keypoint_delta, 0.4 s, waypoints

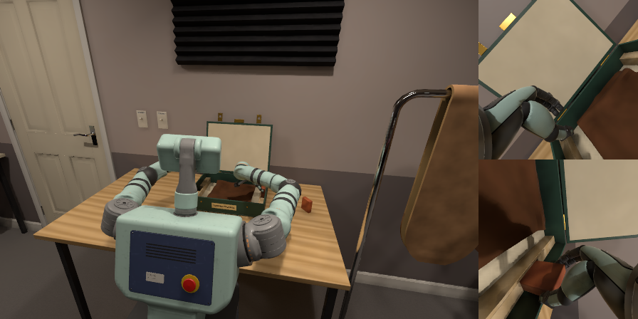R 136 605 1123, 61 79 -5, 19 -9 98, 53, tips 13 7 105, 18 73 106, 3 73 105. L -127 531 1219, 8 97 23, -33 24 -91, 30, tips 13 -18 105, 18 -61 105, 4 -61 105. Base. Camera 703, 0 37 93, 100 -1 0

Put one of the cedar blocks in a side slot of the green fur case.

R501505506501496505495504476t500514499i500490500m500494499 L500500500499501496502499504t500500500i500499500m500500500 B500500500
